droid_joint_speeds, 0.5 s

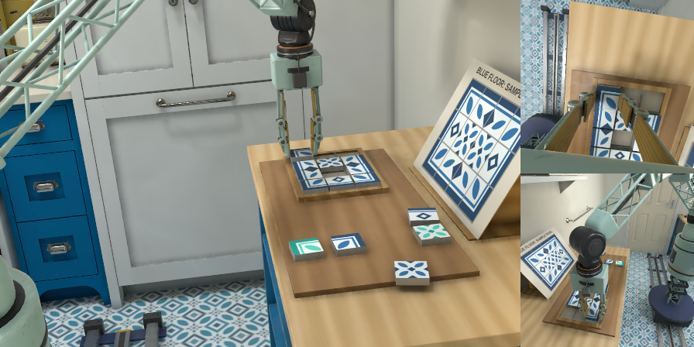R joints -51 58 68 0 55 -39, 652 761 65, 0 0 -100, 100 -1 0, 57. Torso joints 153. Camera 420 -867 667, 7 92 -38, 99 -11 -8

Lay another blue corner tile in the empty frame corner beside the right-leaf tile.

[0.00, 0.02, 0.00, 0.00, -0.02, 0.00, 0.70, 0.000]
